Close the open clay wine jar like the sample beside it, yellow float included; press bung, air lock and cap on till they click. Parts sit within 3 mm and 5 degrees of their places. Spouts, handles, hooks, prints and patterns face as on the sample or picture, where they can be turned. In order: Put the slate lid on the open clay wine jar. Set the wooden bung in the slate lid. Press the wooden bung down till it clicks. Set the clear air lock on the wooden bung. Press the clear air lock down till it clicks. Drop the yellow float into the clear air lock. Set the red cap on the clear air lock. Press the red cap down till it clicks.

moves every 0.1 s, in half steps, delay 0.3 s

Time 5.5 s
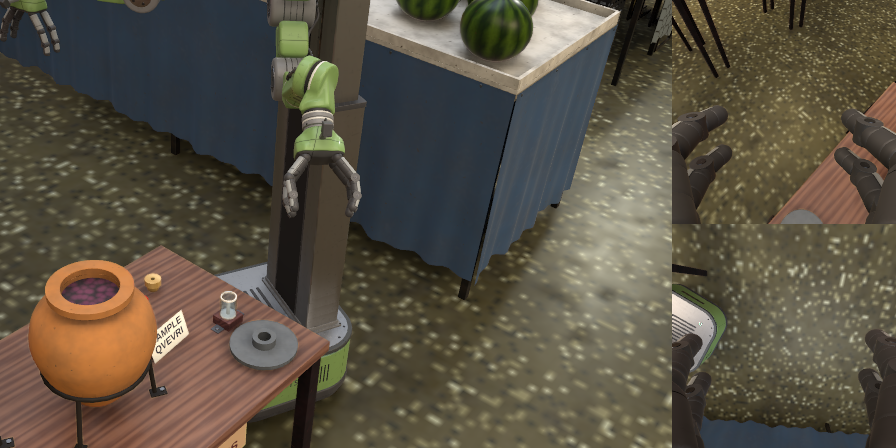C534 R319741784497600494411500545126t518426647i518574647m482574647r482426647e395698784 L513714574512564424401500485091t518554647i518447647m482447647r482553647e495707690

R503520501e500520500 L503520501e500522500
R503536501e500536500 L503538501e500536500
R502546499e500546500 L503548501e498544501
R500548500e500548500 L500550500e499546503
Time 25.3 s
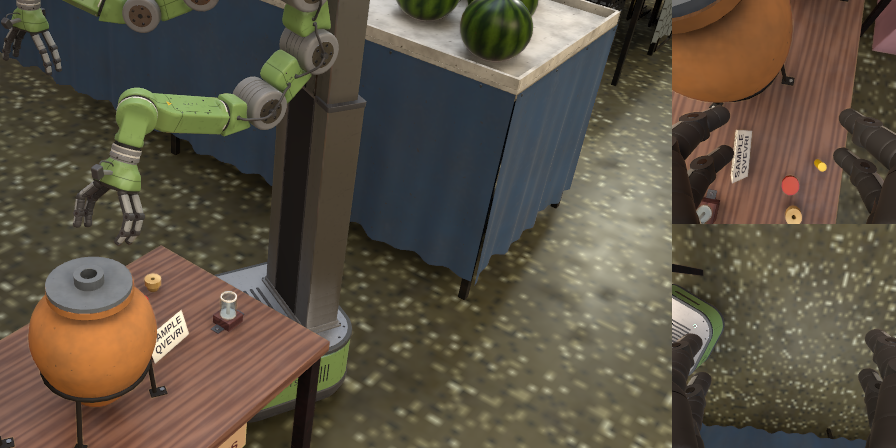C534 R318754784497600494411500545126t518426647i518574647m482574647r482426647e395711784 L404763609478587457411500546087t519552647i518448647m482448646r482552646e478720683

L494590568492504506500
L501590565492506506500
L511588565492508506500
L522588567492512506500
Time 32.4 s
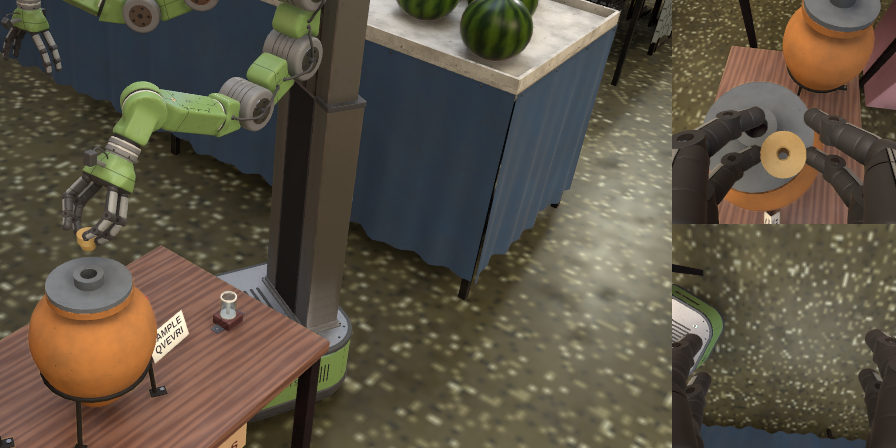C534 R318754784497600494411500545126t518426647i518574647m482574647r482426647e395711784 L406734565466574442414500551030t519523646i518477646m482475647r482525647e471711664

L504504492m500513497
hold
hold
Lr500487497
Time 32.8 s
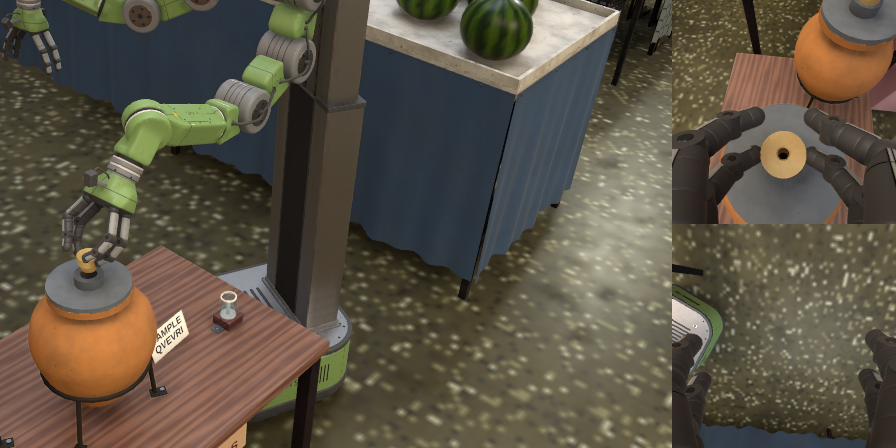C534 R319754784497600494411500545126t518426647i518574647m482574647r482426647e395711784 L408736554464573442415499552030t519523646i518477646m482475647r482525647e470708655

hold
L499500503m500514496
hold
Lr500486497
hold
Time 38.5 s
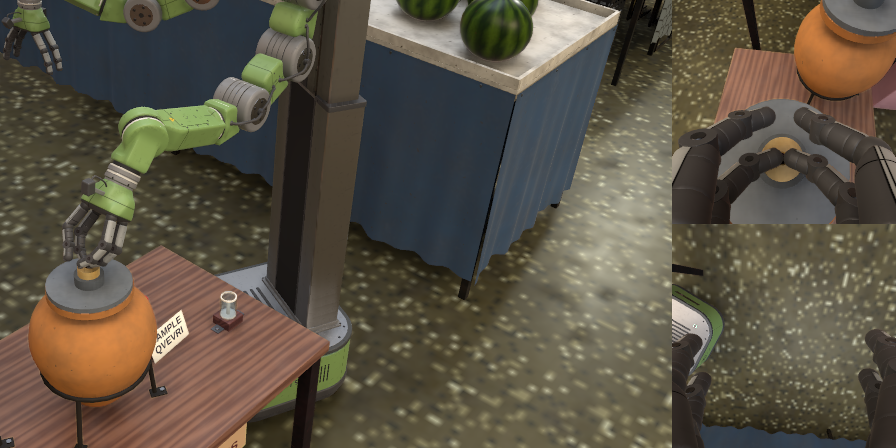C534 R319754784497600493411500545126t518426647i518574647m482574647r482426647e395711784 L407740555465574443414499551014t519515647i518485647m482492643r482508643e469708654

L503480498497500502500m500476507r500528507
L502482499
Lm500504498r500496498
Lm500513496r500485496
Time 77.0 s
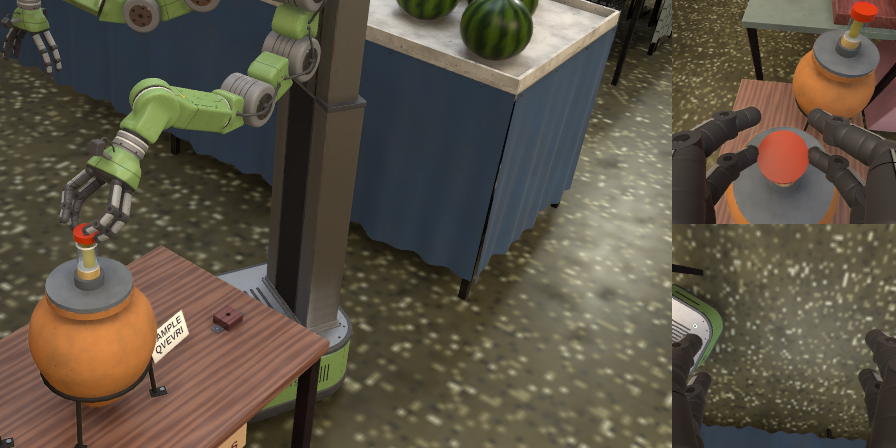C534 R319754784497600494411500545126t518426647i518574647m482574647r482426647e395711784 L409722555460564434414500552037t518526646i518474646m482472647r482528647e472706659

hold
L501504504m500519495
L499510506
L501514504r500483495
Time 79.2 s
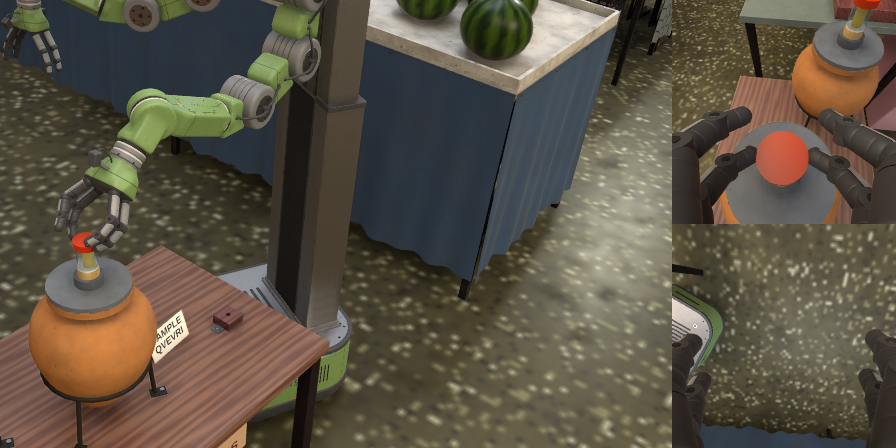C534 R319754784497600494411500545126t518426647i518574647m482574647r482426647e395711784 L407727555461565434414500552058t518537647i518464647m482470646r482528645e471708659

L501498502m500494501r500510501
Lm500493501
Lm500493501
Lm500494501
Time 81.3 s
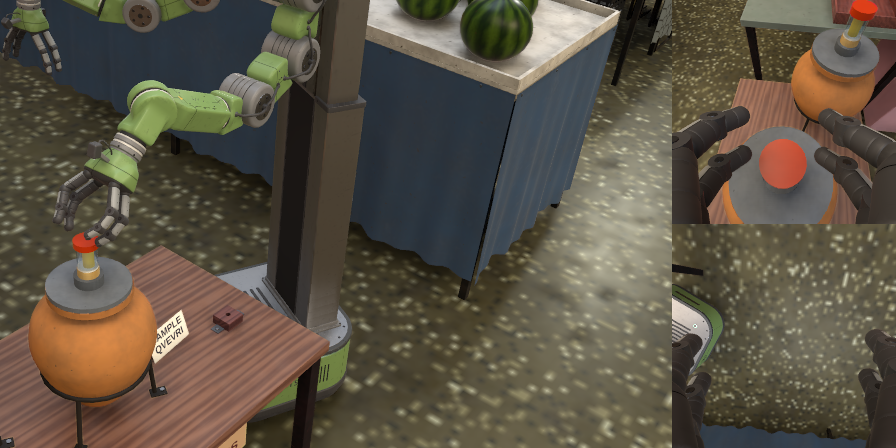C534 R319754784497600494411500545126t518426647i518574647m482574647r482426647e395711784 L408723555460565435414499552051t518533647i518466647m482466647r482533647e471706659

L501502502t500484494i500523491m500523491r500477491
L501504502t500498500i500503500m500503500r500497500
L501506502t500490497i500514495m500514495r500486495
L503508501t500506503i500492504m500492504r500508504
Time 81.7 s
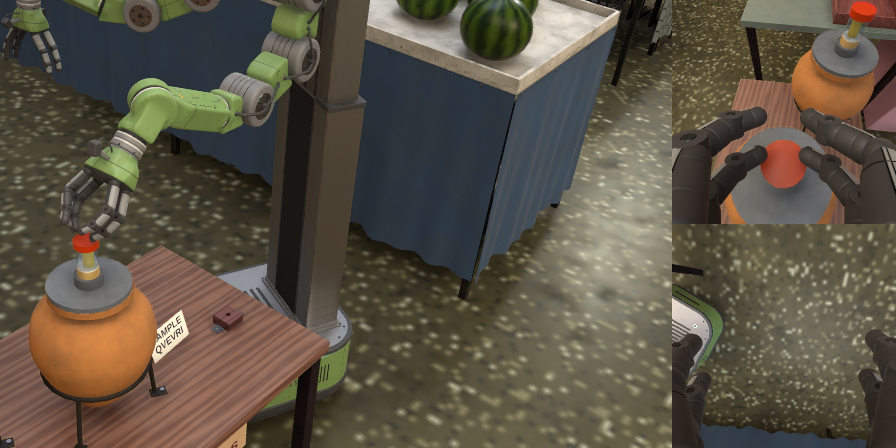C534 R319754784497600494411500545126t518426647i518574647m482574647r482426647e395711784 L408722555460565435414500552025t518520646i518479647m482479647r482520647e471706658

L504512502
L504520502502500499500
L501526502503500498500
L501538502505500497500r500504501
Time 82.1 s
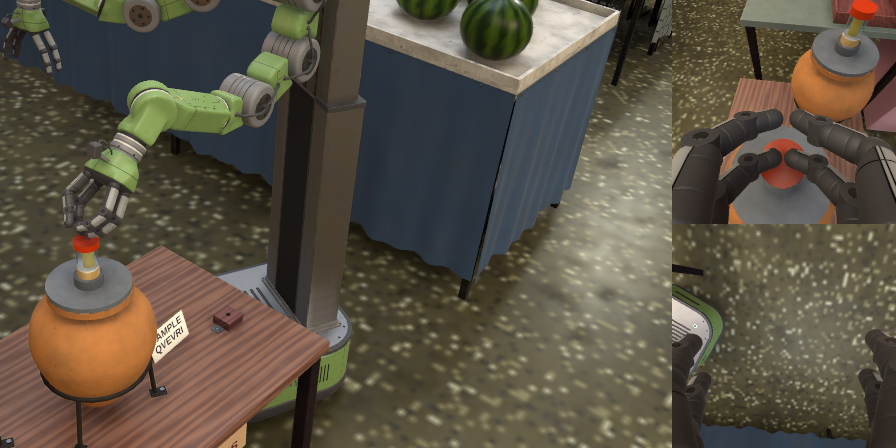C534 R319754784497600494411500545126t518426647i518574647m482574647r482426647e395711784 L408723555460565435414499552005t518512644i518491643m482491643r482508643e471706659

L504550502507500495500m500496501
L504556502508502494500m500496502r500506502
L504562502m500495503
L504562502509500496500r500508503
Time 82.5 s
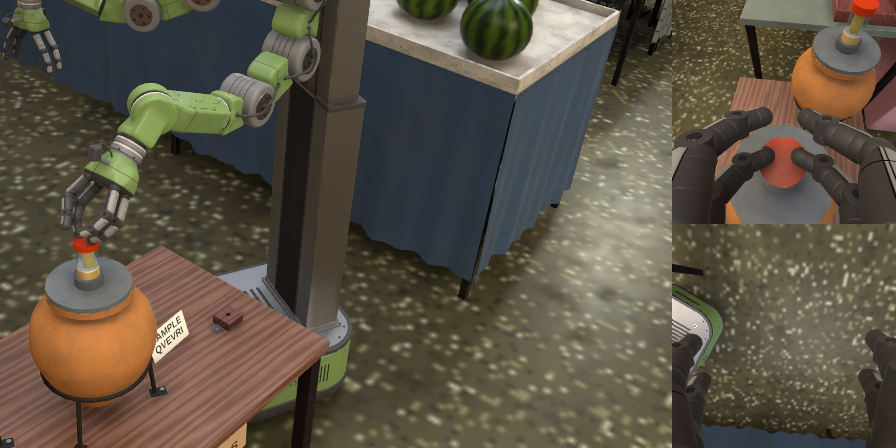C534 R319754784497600493411500545126t518426647i518574647m482574647r482426647e395711784 L408725555460565435414500552019t518518647i518483646m482485645r482514645e471706658

hold
Lm500494504r500509504
Lr500510504
L504560502m500493504r500511504
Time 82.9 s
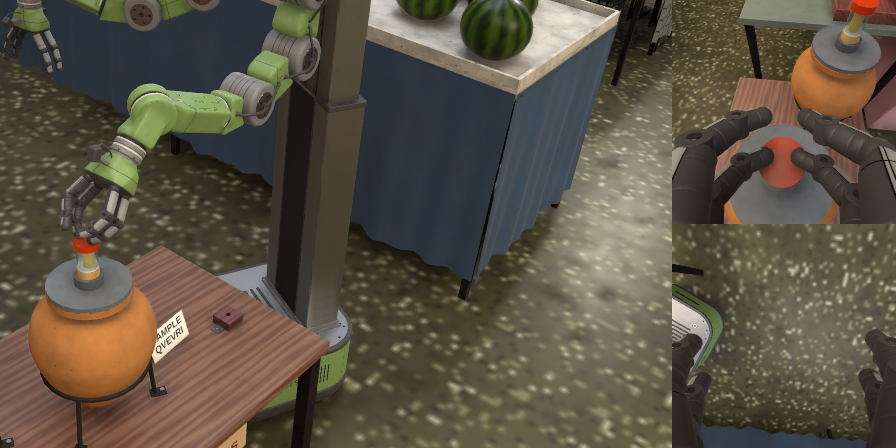C534 R319754785497600493411500545126t518426647i518574647m482574647r482426647e395711784 L407725555460565435415500552019t518518647i518483646m482484645r482514645e471706658

L501542502506500498500m500492504
L498520501504500499500m500492505r500512504
L500498500500500500500m500491505r500513505
L502482499498500501500m500491504r500512504
L503480498
Lm500500499r500496498
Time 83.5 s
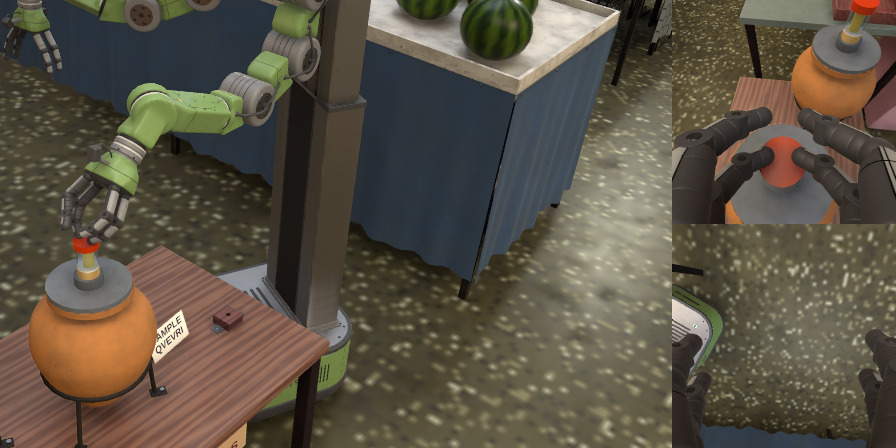C534 R319755784497600493411500545126t518426647i518574647m482574647r482426647e395711784 L407725555461565435415500552019t518518647i518483646m482484646r482516646e471706658

Lm500505497r500492497
Lr500492497
L503496505t500502500i500497500m500501498r500498499
L511482519t500508500i500491500m500494499r500506499
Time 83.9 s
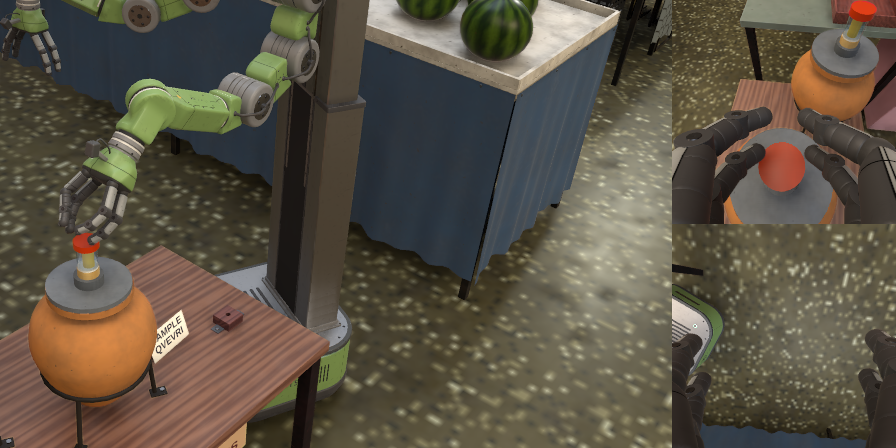C534 R318755784497600494411500545126t518426647i518574647m482574647r482426647e395711784 L407722555460565435415500552020t518518647i518483646m482476650r482526649e471705658

L522464538t500513500i500486500m500488500r500512500
L532448553t500516500i500483500m500483500r500517500
L536442558t500517500i500482500m500482500r500518500
L534446552t500517500i500482500m500482500r500518500
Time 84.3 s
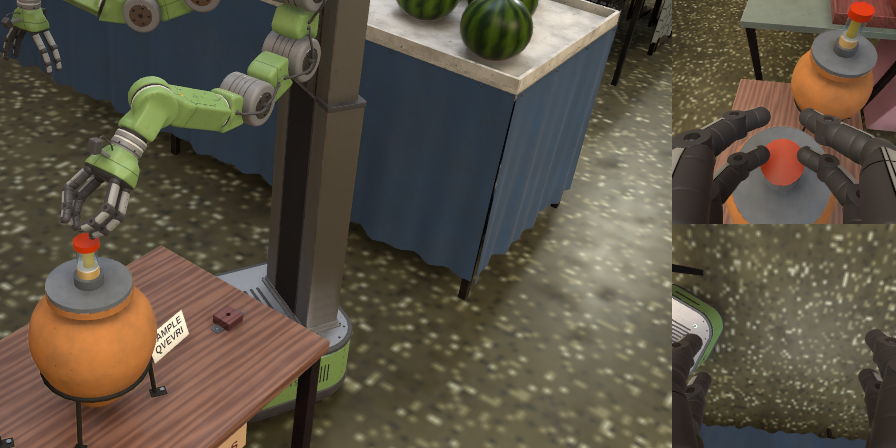C534 R319754784497600494411500545126t518426647i518574647m482574647r482426647e395711784 L408720556460565435415500552025t518521647i518480646m482479647r482521647e472705659

L527458542
L516478523
hold
hold
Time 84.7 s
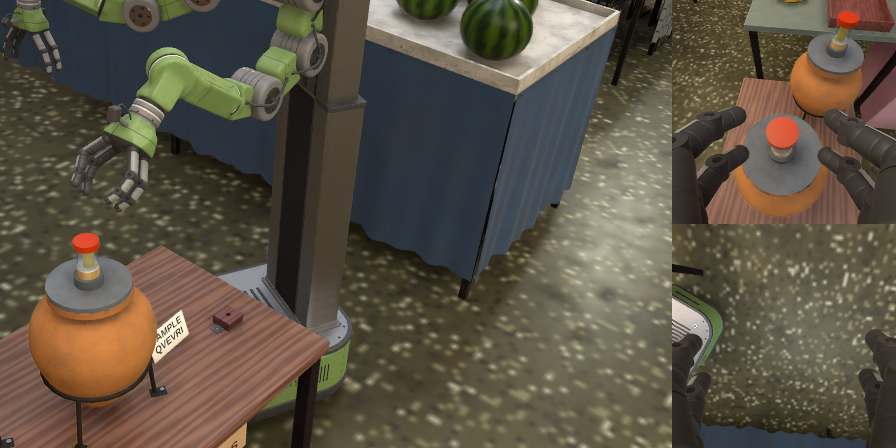C534 R319754784497600494411500545126t518426647i518574647m482574647r482426647e395711784 L415710567460564434415500552067t518542647i518459647m482459647r482541647e476705666

hold
hold
L504496502
hold
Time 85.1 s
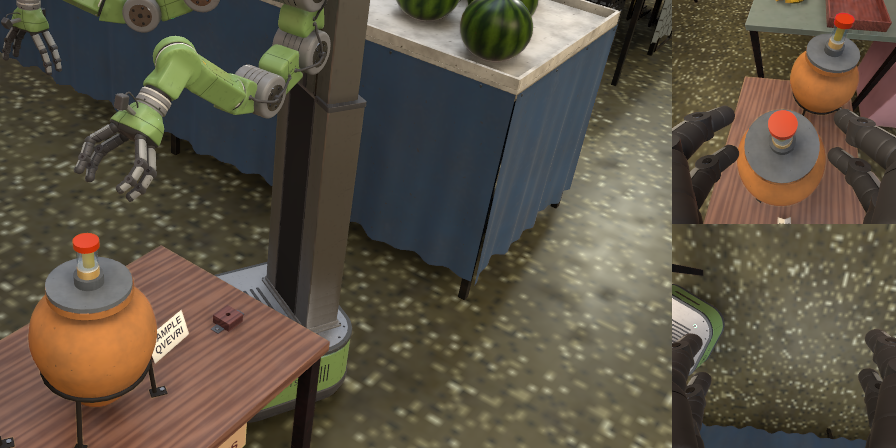C534 R318754784497600494411500545126t518426647i518574647m482574647r482426647e395711784 L416707570460565435415500552080t518548647i518452647m482453647r482547647e477705668

hold
hold
hold
hold
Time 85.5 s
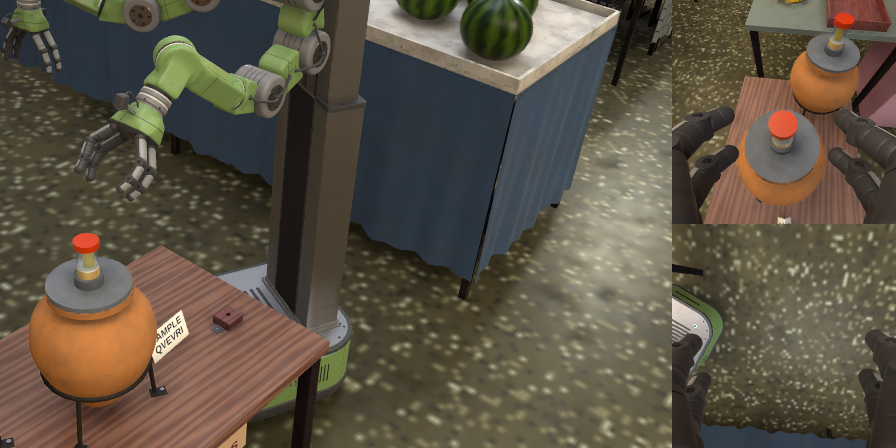C534 R319754784497600494411500545126t518426647i518574647m482574647r482426647e395711784 L417707570460565435415500552080t518548647i518452647m482453647r482547647e477705668

hold
hold
hold
hold
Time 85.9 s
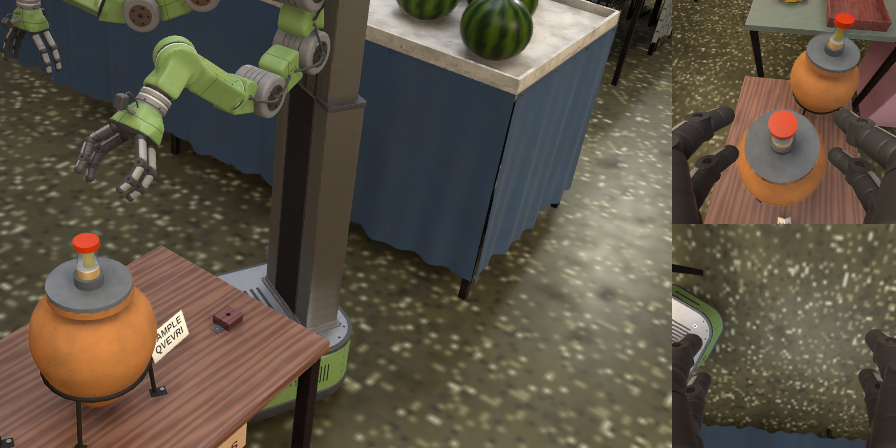C534 R318754784497600494411500545126t518426647i518574647m482574647r482426647e395711784 L417707570460565435415500552080t518548647i518452647m482453647r482547647e477705668

hold
hold
hold
hold
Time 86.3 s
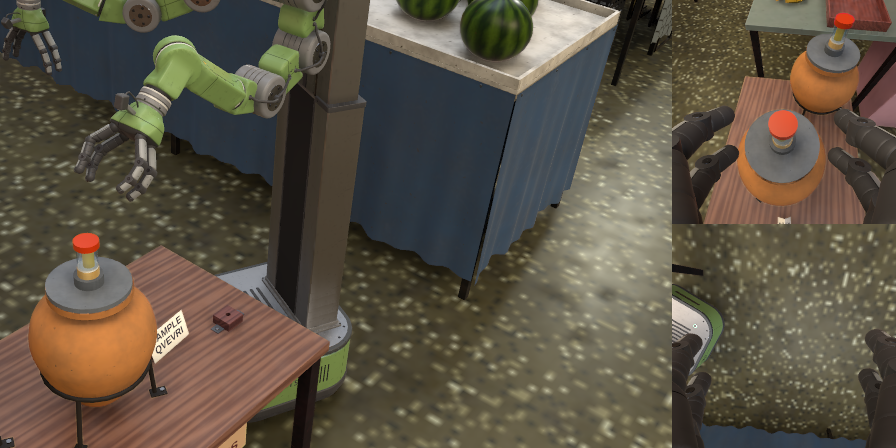C534 R319754784497600494411500545126t518426647i518574647m482574647r482426647e395711784 L417707570460565435415500552080t518548647i518452647m482453647r482547647e477705668

done
